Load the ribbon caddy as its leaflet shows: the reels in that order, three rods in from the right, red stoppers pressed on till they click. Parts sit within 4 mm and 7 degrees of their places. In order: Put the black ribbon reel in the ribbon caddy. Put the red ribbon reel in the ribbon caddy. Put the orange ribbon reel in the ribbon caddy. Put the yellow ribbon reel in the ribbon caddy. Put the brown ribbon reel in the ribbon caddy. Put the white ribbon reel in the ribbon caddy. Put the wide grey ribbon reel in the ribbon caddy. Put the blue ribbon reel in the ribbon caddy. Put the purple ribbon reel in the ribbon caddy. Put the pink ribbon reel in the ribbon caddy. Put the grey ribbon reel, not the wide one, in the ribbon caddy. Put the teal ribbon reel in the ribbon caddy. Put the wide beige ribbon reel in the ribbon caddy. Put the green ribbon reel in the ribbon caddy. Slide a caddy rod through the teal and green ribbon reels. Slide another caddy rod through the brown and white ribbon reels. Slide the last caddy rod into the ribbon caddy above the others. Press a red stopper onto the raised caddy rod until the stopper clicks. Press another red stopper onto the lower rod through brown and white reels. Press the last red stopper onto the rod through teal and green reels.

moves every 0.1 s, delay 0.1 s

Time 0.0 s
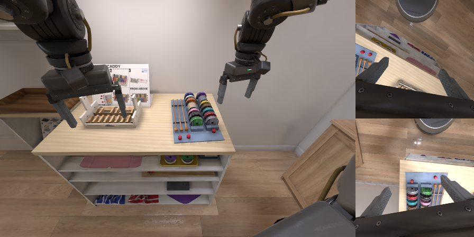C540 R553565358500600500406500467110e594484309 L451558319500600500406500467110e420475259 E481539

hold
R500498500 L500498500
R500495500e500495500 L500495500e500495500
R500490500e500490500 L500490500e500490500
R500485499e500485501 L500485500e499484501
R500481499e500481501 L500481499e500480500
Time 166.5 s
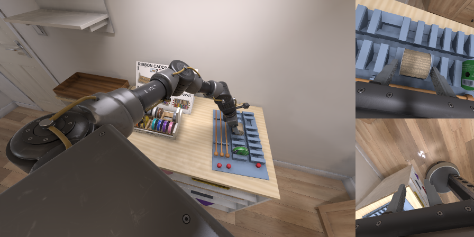C550 R644603242500600500451500413040e642519183 L590663369552585490481500402073e501572359 E540550

hold
hold
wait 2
L500495500
L500485500
L500475500499499500500
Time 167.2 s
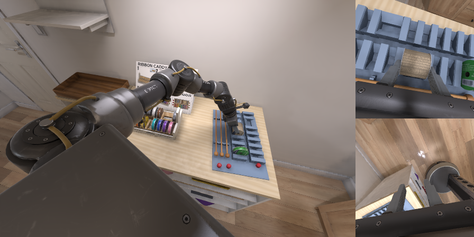C550 R644603242500600500451500413040e642519183 L590662369552585490481500402058e501572359 E540550

L499470500499497501500
L494469502499493502500
L487470504498488503500
L476471507497484504500
L464470511497483505500
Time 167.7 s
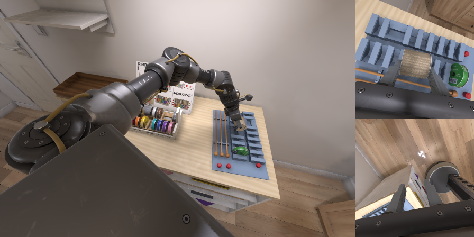C550 R644603242500600500451500413040e642519183 L587649369551586494491498400058e496562363 E540550

L455472513497484505500
Re500500500 L450475513497486504500e458476514
L448479513497487504500
L447481514497487504500
L447482514497486504500
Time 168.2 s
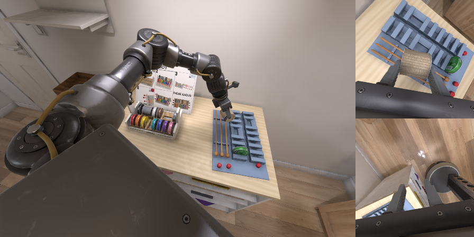C550 R644603242500600500451500413040e642519183 L563634376545589503521493402058e472549371 E540550

L447482514497485504500
L446483514497485505500
L446483515497485505500
L446483514497484505500e459486498
L446483514497484505500e461485496
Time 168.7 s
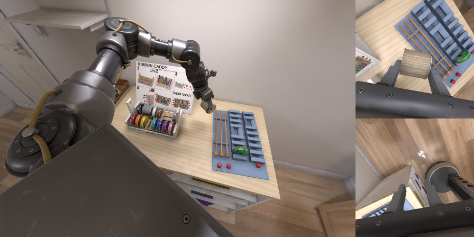C550 R644603242500600500451500413040e642519183 L539626383538592509543491410058e454543372 E540550

L446483514497484505500e462486494
L445483514497484505500
L445486514497483505500
L447491514497483505504
L450498513496482506500
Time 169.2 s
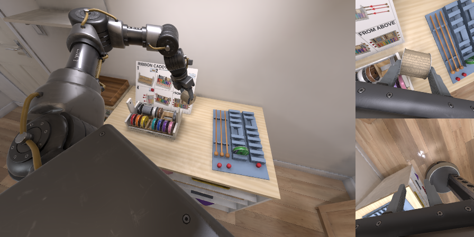C550 R644602242500600500451500413040e642518183 L509617390526595515570492429058e431537369 E540550

L454506511496481506500
L462515509497481506500
L468525507497481505500
L476532506497482505500e501510502
L482539504497483505500e507511504
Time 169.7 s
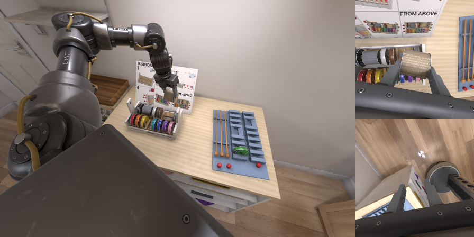C550 R644602242500600500451500413040e642518183 L489623395513598515589495456058e425541367 E540550

L489537502498486504500
L494531501499489503500
L498519500499493502500
L500509499
L500502499
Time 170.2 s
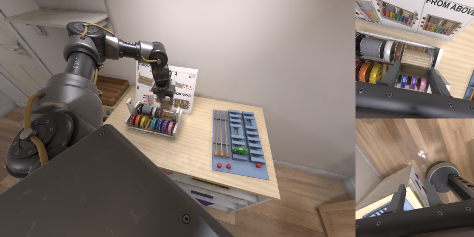C550 R644603242500600500451500413040e642519182 L485639396504599513597500474058e429546369 E540550

hold
hold
L500509500
L501519500
L501527500
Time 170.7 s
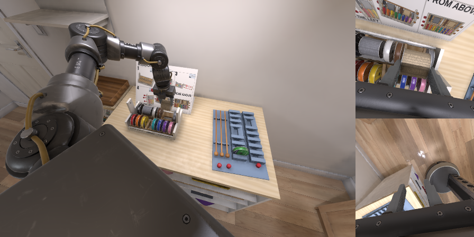C550 R644603242500600500451500413040e642519183 L485641396504599513597500474058e430548370 E540550

L500530500501501500500
L499529500
L500526499
L500522499
L500519499
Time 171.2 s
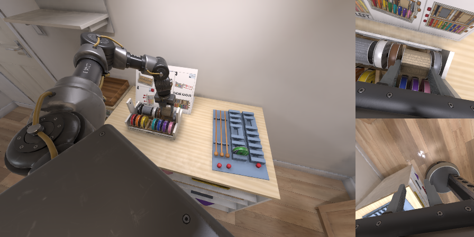C550 R644603242500600500451500413040e642519183 L485654396504599514596500473058e432554370 E540550

L500514500
L500509500
L500504500
hold
hold
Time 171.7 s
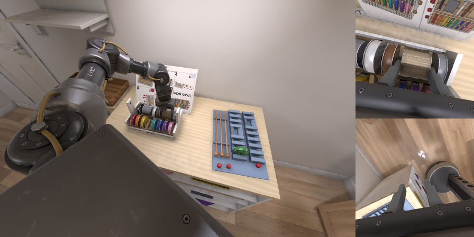C550 R644603242500600500451500413040e642519183 L485660396504599514596500473058e434558370 E540550

hold
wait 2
L500500500500500500515
L500500500500500500506
hold
hold
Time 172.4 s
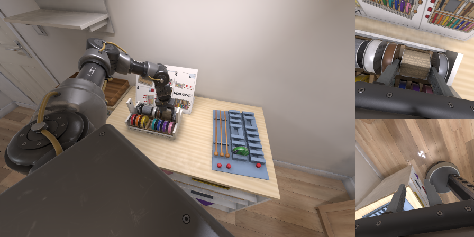C550 R644603242500600500451500413040e642519183 L485660396504599514596500473073e434558370 E540550

hold
hold
L500494500
L500484500e497488500
L500471500500502500500
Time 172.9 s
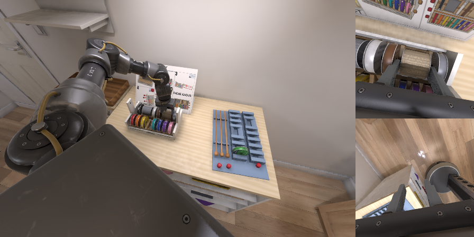C550 R644603242500600500451500413040e642519183 L485659396504599514596500473064e433556370 E540550

L501462499500506500500
L505456497500512500469
L510454494499516500500
L517457489499519500500
L524465485500520500500
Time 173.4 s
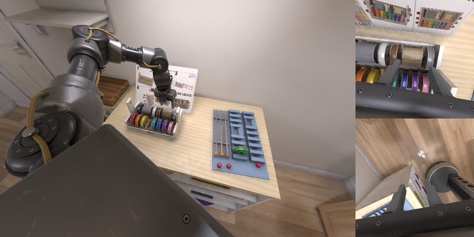C550 R644602242500600500451500413040e642518183 L487641395506599513592500460056e430547369 E540550

L532475480500521501500
L538484476500520501500e529486505
L544493473500520500500e536488505
L547502471499518500500e542494505
L549508469499518500500e544502505
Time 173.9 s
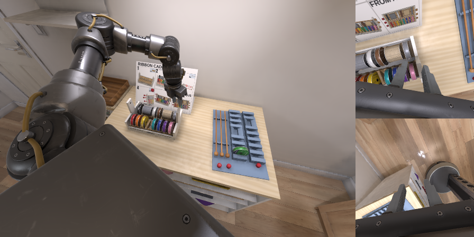C550 R644602242500600500451500413040e642519183 L503629384510599511572500431033e440540371 E540550

L549511469500517500500e548504503
L548514469500517500500
L548514469500516500500
L549513468500516499500
L548513468500517499500
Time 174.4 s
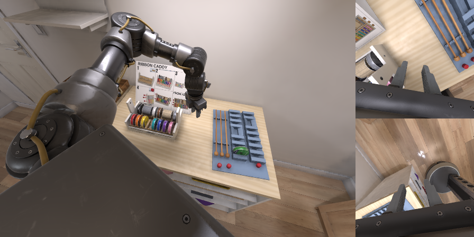C550 R644602242500600500451500413040e642518183 L530635367512599507545500411033e469543371 E540550

L548513469500517499500
L548513470500516500500
L548514469500516500500e551508483
L548513469500517500500e550507480
L548513468500517500500e549508477
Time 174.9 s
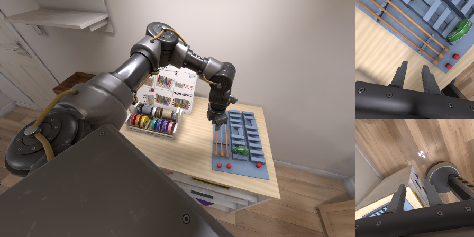C550 R644602242500600500451500413040e642518183 L555642351514599503518500402033e495547364 E540550

L548513468500516499500
L547513470500516499500
L544513471500516499500
L539510475500514499500
L529508481500510500500
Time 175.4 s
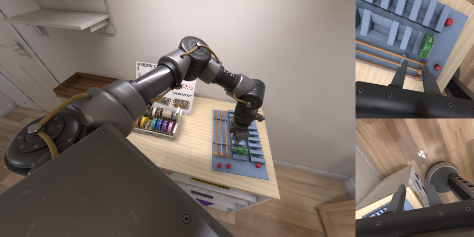C550 R644603242500600500451500413040e642519183 L578650336514599498489500401033e517554350 E540550

L518504489500506500500
L507501495
L501500499
hold
hold
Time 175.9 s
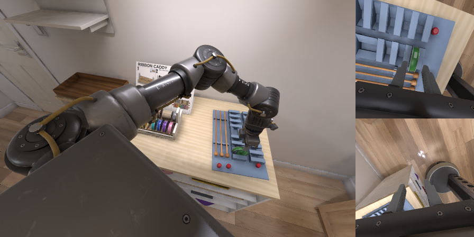C550 R644603242500600500451500413040e642519183 L585651332514599497482500402033e521555345 E540550

hold
hold
L500508500
L499517501
L499523501
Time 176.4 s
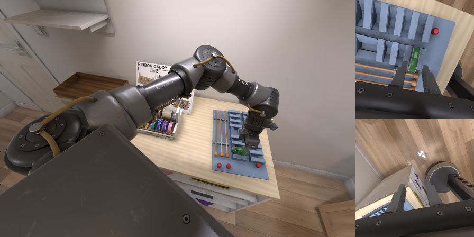C550 R644603242500600500451500413040e642519183 L585652332514599497482500402033e521555346 E540550

L500523501501500500500
L500519500
L500512499
L500505499
L499502500
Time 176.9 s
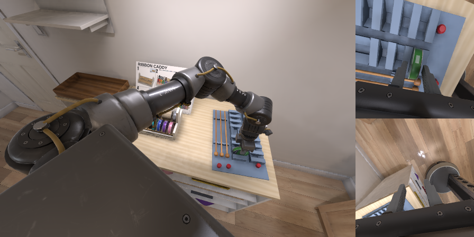C550 R644603242500600500451500413040e642519183 L585662332514599498482500402033e522562344 E540550

hold
L500500500500500500478
hold
hold
hold
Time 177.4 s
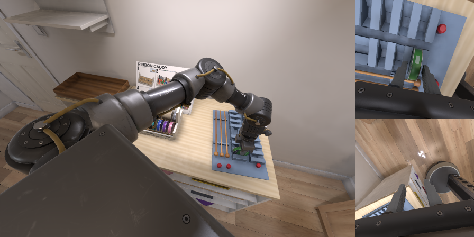C550 R644603242500600500451500413040e642519183 L585663332514599498482500402026e523563343 E540550

hold
hold
L499498500
L499489500
L500479501
L500472500499498500500
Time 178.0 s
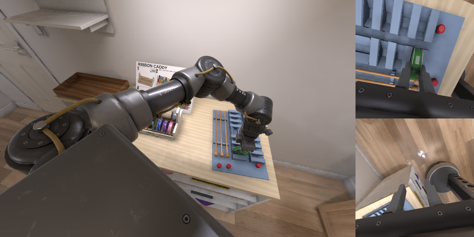C550 R644603242500600500451500413040e642519183 L585659332514599498482501402018e522560344 E540550

L497470500499495501500
L488472501499489502500
L477474502499484503500
L462479503498482503500
L451484504498482503500e466486527
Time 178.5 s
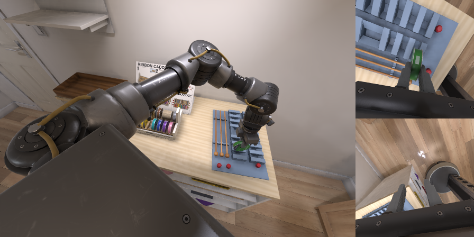C550 R644603242500600500451500413040e642519183 L578646333512599499499499400018e518553349 E540550

L444490505498484503500
L441493505498486503500
L441496504498486503500
L441498505498485503500
L441499506498485503500
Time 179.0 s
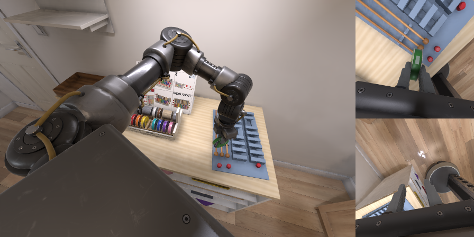C550 R644603242500600500451500413040e642519183 L548641335508600499529496404018e494548364 E540550

L440499508498484503500
L441499511498483503500
L442499514498483503500e449497512
L443499517498483503500e445496510
L445499519498483503500e443497507
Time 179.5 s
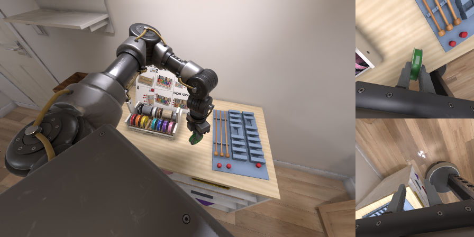C550 R644602242500600500451500413040e642519183 L518640341505600497555495417018e468547372 E540550

L446499522498483503500
L447499525498483503500
L449498529498483503500
L451498531498483503500
L452499533499484503500
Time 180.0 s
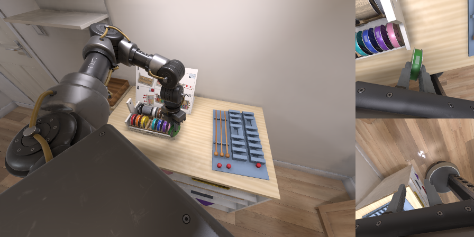C550 R644603242500600500451500413040e642519183 L492640355501600494578495437018e437548371 E540550

L453499534499484503500e455498487
L454498535499484503500
L454498535499483503500
L455498533499484503500
L458499531499485503500
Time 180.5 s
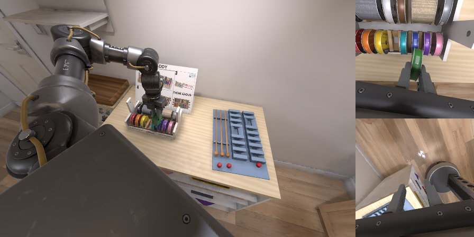C550 R644601242500600500451500413040e642518183 L471638370499600492591498459018e418547366 E540550

L467499525499489503500
L478499517499492502500
L489499509
hold
hold
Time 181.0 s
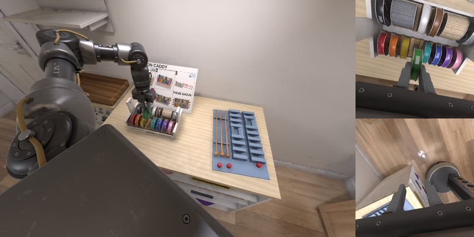C550 R644601242500600500451500413040e642518182 L458638380497599490596500474018e410548361 E540550

hold
hold
L500510500500499500500
L501519499
L500528499
L500531500
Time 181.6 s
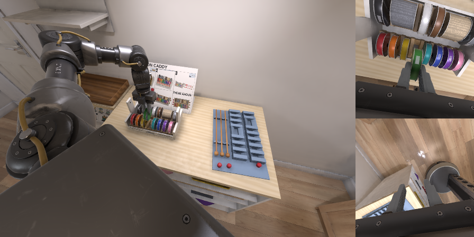C550 R644601242500600500451500413040e642518183 L458641380497599490597500474018e411549362 E540550

L500530500
L500526500
L500522500
L500519500
L500514500
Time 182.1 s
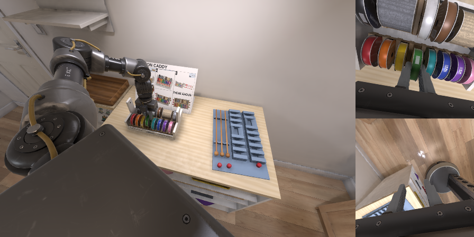C550 R644601242500600500451500413040e642518182 L458655380497599490597500474018e414555364 E540550

L500509500
hold
L500501499
hold
L500500500
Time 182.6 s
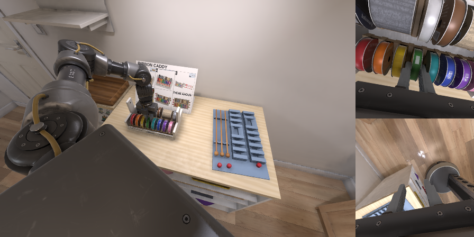C550 R644601242500600500451500413040e642518182 L458660380497599490597500474018e415557364 E540550

hold
L500500500500500500515
L500500500500500500505
hold
hold
hold
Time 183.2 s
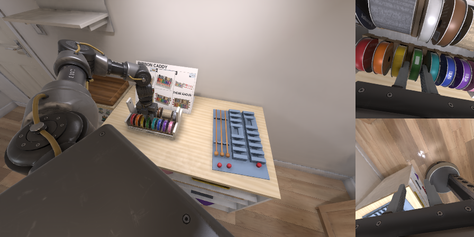C550 R644601242500600500451500413040e642518183 L458660380497599490597500474023e415557364 E540550

hold
R495500504501500501500 L500494500
R487500511502500502500 L500484500
R477500521504499504500 L503474498
R467500530506499505500 L507468496501499500500e495485498
R460501536507499507500 L518469491501499500495e504485502
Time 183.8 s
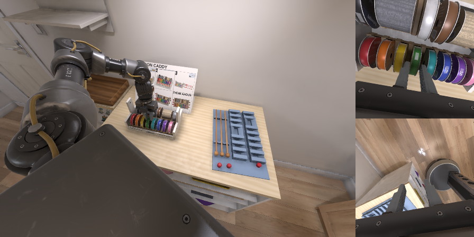C550 R639602246498600503451501413040e642518185 L459654380497599490597500474023e413555364 E540550

R457501539508499508500 L533475485501499500500e516488508
R457501540508499508500 L545484479501499500500e528491513
R457501540509499508500 L551491477501499500500
R457500540509499508500 L551497477501499500500
R456500540509499508500e499504527 L552500477501499500500
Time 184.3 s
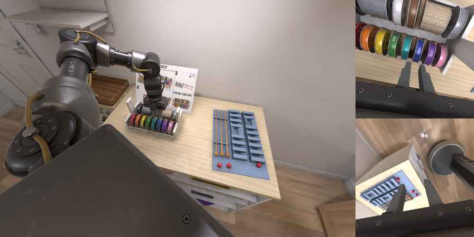C550 R616602267484597517452508412040e643520199 L478643371498600493597500476018e427549369 E540550

R456499540509498508500e497503530 L552501480501499499500
R456499540509498508500 L553501484501499499500
R455499541509499508500 L555501488501499499500
R456500540508499508500 L556502492501499500500
R457500540508499508500e495510535 L557502497502499499500e556499499
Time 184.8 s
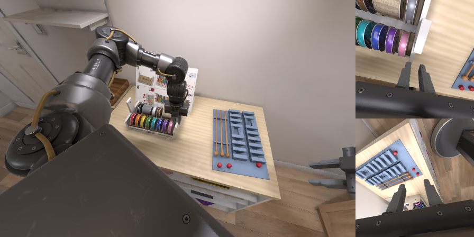C550 R596602285473592529453513413040e642521211 L502643362499600495598500478018e449550373 E540550

R457500540509499508500e493510535 L556501502502499499500
R456499541509499508500 L555501505
R455499540509499508500 L555501509501499499500
R457499540509499507500 L554502512502498499500
R457499540509499507500e487516536 L555501515
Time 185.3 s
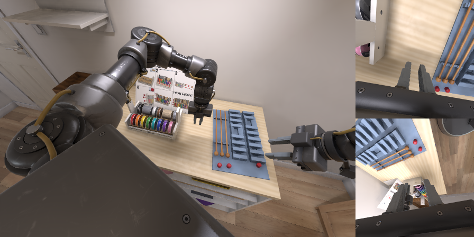C550 R572602307459582541453519414040e637529234 L533645364499600497598500480018e481551369 E540550

R458499540509499507500e485516535 L553501515502499500500
R459498538508499508500e485519533 L551501515
R465498532507499507500e486517528 L543501513502499499500
R474499524506500505500 L532500510
R484500514 L518500507
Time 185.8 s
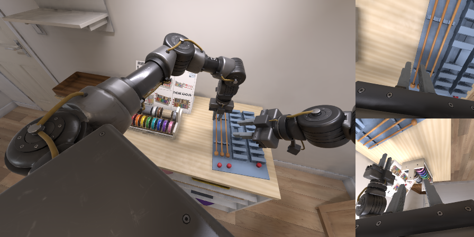C550 R554601324450571549452524416040e631535247 L557645371499600499598500482018e501552360 E540550

R493499506 L507499503
L502499501
hold
R500500500 L500500500
hold
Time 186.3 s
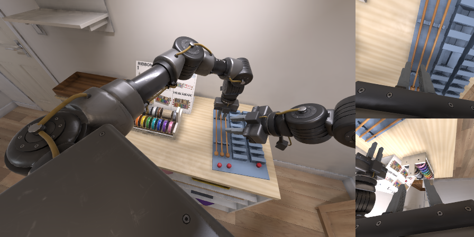C550 R550601328448569551451526416040e629537250 L562645372500600500598500482018e507553357 E540550

R500505500e500506500 L500505500e500504500
R500513500e500514499 L500512500e500512500
R500521500e500522499 L499521500e500521500
R500526500e500526500 L500527500e500526500
R500529500e501528500 L500530500e501528500
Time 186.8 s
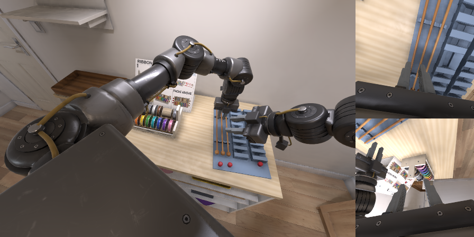C550 R550601328448569551451526417040e629539251 L562645372500600500598500482018e507554357 E540550

R500529500e501528500 L500528500e501527499
R500525500e501525500 L500524500e500525500
R500519500e500519499 L500519500e500520500
R500511500e500513499 L499512500e499513501
Re500505499 Le499505501
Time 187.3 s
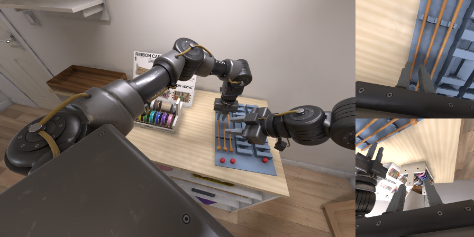C550 R550602328448569551451526417040e629539250 L561646372500600500598500482018e507554357 E540550

L500499500
hold
hold
hold
L500508500
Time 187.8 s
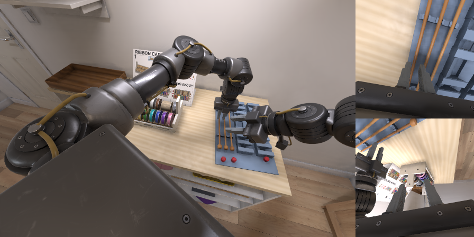C550 R550601328448569551451526417040e629538251 L562645373500600500598500482018e507553357 E540550

L500516500
L500521500
L500520500
L499516500
L500511500
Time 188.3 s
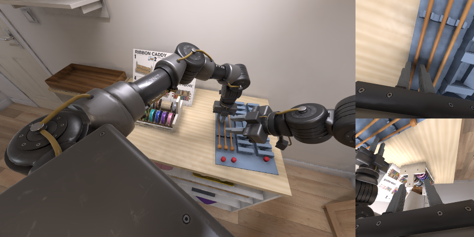C550 R550601328448569551451526417040e629538250 L561652372500600500598500482018e508558356 E540550

hold
hold
hold
L500500500500500500482
hold
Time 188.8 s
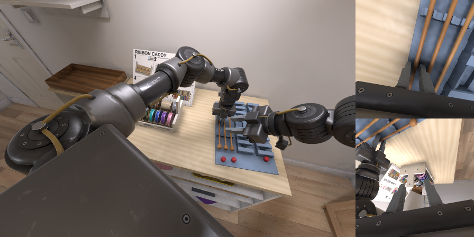C550 R550601328448569551451526417040e629538250 L562655373500600500598500482018e508560356 E540550

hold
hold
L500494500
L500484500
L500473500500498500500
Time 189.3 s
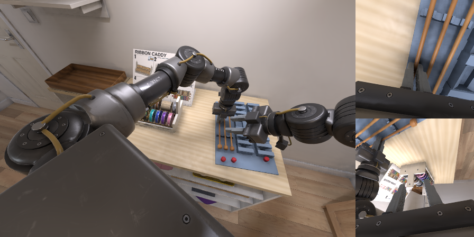C550 R550601328448569551451526417040e629538250 L562653373500600500598500482007e508558356 E540550

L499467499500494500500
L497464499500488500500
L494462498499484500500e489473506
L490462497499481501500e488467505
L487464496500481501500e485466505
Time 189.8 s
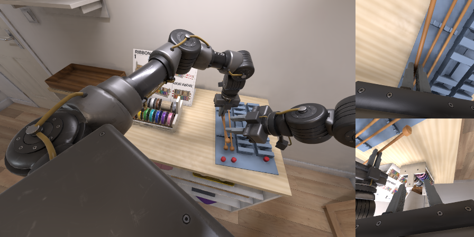C550 R550601328448569551451526417040e629538250 L559634372500600500600500503008e503545359 E540550

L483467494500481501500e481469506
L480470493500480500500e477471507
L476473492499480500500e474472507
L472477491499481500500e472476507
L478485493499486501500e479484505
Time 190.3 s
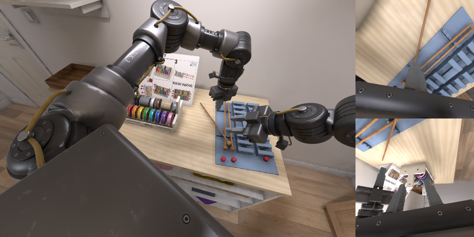C550 R550601328448569551451526417040e629538250 L550621369500600500594499534000e494533362 E540550

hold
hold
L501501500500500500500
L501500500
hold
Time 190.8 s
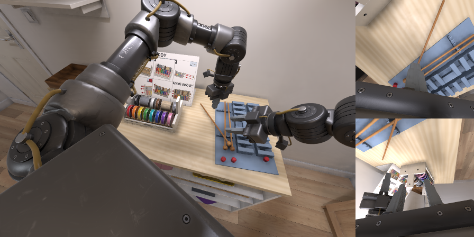C550 R550601328448569551451526417040e629538250 L546619368500600500591500542000e488529363 E540550

L499501500500500500518
L501509502499501500500
L505519505498503499500
L509532508497504499500
L511541510497505499500
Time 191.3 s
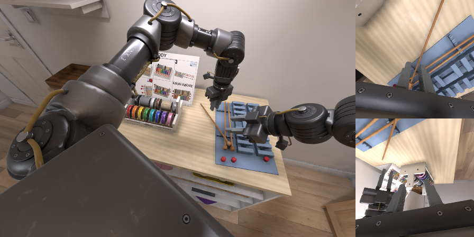C550 R550601328448569551451526417040e629538251 L547623369501600498592500540018e489532364 E540550

L510544511497506498500
L510541510497506498500
L508533508498504498500
L506523506498503499500
L503512503
